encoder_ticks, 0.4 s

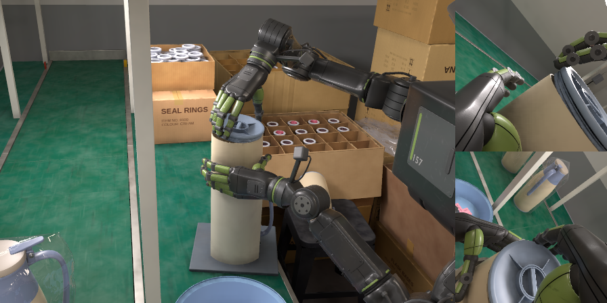R joints 97 56 -68 111 -92 78 -164, 474 -188 1044, 8 -3 -100, 78 63 4, 96, tips 15 -20 119, 20 108 123, 4 111 123, -13 106 122, -28 102 103. L joints 34 6 -49 103 -164 31 -75, 487 -177 967, 4 -100 -1, -100 -4 1, 96, tips 16 30 112, 21 -121 113, 4 -123 113, -13 -120 114, -28 -116 93. Torso joints 321. Camera 723 752 1449, -20 -88 -43, -98 21 3
3155,2688,1271,3308,1007,2933,186,96,15,-20,119,20,108,123,4,111,123,-13,106,122,-28,102,103,2439,2111,1495,3223,182,2403,1195,96,16,30,112,21,-121,113,4,-123,113,-13,-120,114,-28,-116,93,321

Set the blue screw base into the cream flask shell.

3156,2698,1257,3298,1039,2909,186,96,13,-14,121,20,103,125,4,107,124,-12,102,123,-28,102,103,2440,2110,1495,3221,182,2403,1195,96,16,27,114,21,-121,113,4,-123,113,-13,-119,114,-28,-116,93,321
